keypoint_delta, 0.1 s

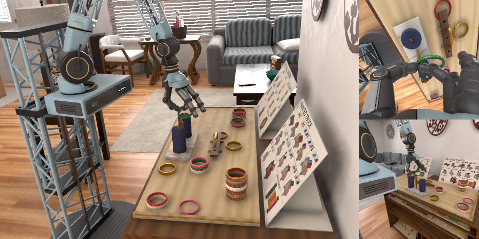R -39 538 1339, 11 99 -6, 81 -12 -57, 0, tips 0 -14 158, 30 101 173, 0 6 160, -30 101 173. Base. Camera 723, -3 40 92, 100 7 0

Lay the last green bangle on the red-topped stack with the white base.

R492504444500500496497500493t500512492i500497502m500482488r500496502
